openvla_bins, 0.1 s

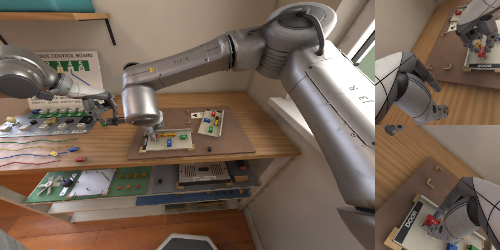R -134 42 508, -1 75 66, -8 -66 75, 4, tips 16 37 135, 17 65 136, 7 49 68, -11 46 60. L -305 -28 480, -1 75 66, -68 48 -55, 15, tips 15 -28 134, 16 -73 135, 7 -47 80, -11 -43 71. Camera 416, 0 -75 -66

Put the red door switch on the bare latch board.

128 128 128 130 127 126 0 128 128 128 128 128 128 128 128 128 128 128 128 128 128 128 128 128 128 36 128 128 128 128 128 128 128 128 128 128 128 128
